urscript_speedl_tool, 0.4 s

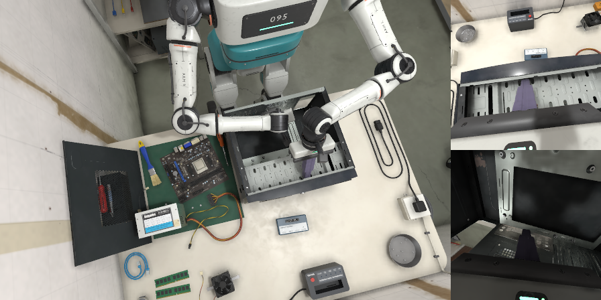R 192 1054 385, 10 91 40, -95 21 -25, 0. L 276 917 123, 12 88 -46, -97 0 -25, 0. Base. Camera 1802, -1 97 22, 100 1 0

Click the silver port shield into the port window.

speedl(in_tool([-0.019, -0.012, 0.011, -0.07, 0.01, 0.02]), a=5) # right
rq_move(255) # right
speedl(in_tool([0.008, 0.000, 0.004, 0.00, 0.00, 0.00]), a=5) # left
rq_move(254) # left
set_base([0.000, 0.000, 0.000])
